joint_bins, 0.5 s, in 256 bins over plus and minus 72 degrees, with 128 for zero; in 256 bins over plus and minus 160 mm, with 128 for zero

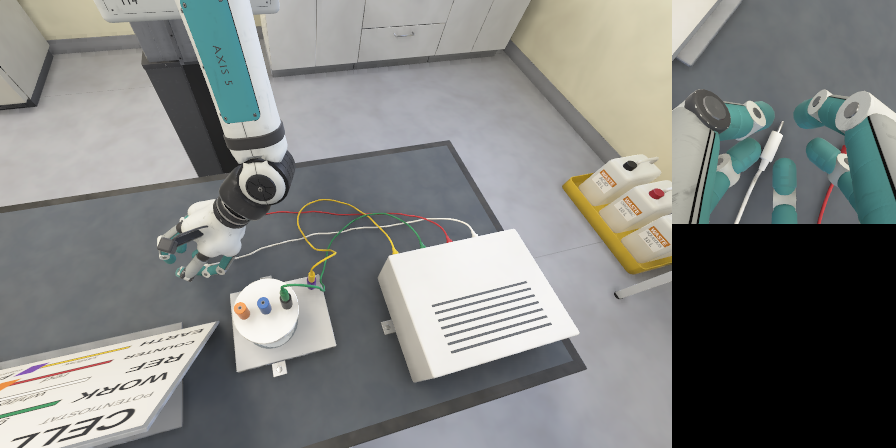R joints -15 57 99 -58 51 -98, 573 -38 918, 4 -68 -74, -94 21 -25, 33, tips 0 -25 147, 24 -8 147, 15 20 147, -14 20 146, -24 -8 147. Torso joints 835. Base. Camera 853 133 1444, -48 18 -86, 25 97 6

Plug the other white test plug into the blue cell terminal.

127 133 124 127 132 125 54 128 128 128 128 128 128 128 128 128 128 128 128 128 128 128 128 128 128 128
